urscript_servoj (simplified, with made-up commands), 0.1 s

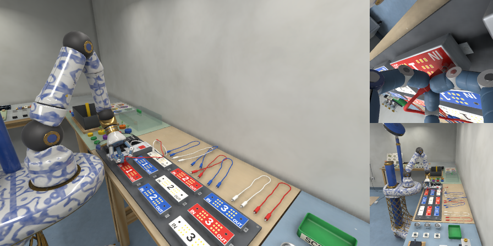R joints -20 28 13 140 -54 51 59, 318 -5 51, 2 -63 -78, 93 29 -21, 6, tips 0 -11 133, 7 3 128, -12 8 133. Torso joints 569. Base. Camera 53 -718 538, 62 69 -37, 75 -66 1
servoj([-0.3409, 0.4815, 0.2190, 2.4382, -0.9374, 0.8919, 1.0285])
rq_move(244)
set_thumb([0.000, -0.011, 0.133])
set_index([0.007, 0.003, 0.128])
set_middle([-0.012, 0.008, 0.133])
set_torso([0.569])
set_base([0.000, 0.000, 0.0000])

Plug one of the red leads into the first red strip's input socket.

servoj([-0.3425, 0.4858, 0.2196, 2.4348, -0.9374, 0.8910, 1.0302])
rq_move(255)
set_thumb([0.000, -0.004, 0.128])
set_index([0.007, 0.004, 0.129])
set_middle([-0.005, 0.003, 0.129])
set_base([0.000, 0.000, -0.0002])
